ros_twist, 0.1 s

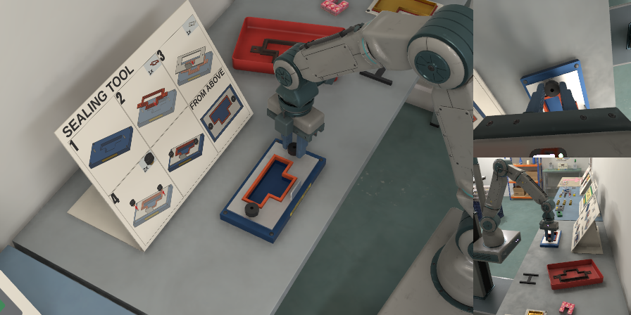R 485 -15 48, 0 0 -100, -99 12 0, 26. Base. Camera -48 834 1194, 41 -50 -76, -80 -60 -3

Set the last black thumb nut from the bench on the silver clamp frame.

twist: {linear: {x: 0.000, y: 0.000, z: 0.000}, angular: {x: -0.03, y: -0.01, z: -2.15}}
gripper: {position: 0.021}
cmd_vel: {linear: {x: 0.000, y: 0.000}, angular: {z: 0.00}}
